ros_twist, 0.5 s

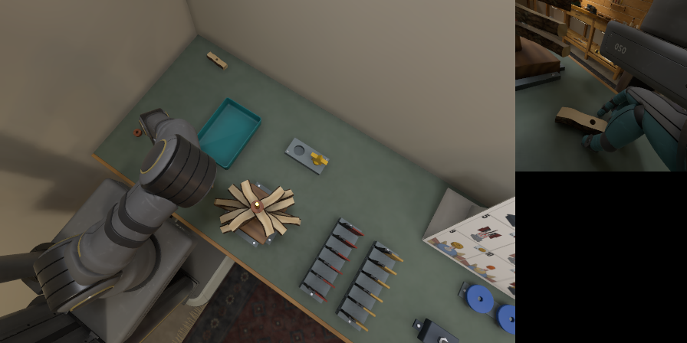R 289 26 13, 14 -41 -90, -94 -34 0, 24, tips 13 14 105, 13 65 106, 5 36 62. Base. Camera 294 -209 729, 19 13 -97, 57 -82 0

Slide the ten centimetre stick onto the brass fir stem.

twist: {linear: {x: 0.000, y: 0.001, z: -0.001}, angular: {x: 0.00, y: 0.00, z: 0.00}}
gripper: {position: 0.010}
thumb: {thumb_x: 0.000, thumb_y: 0.019, thumb_z: 0.000}
index: {index_x: 0.000, index_y: -0.022, index_z: 0.000}
middle: {middle_x: 0.000, middle_y: 0.000, middle_z: 0.000}
cmd_vel: {linear: {x: 0.000, y: 0.000}, angular: {z: 0.000}}
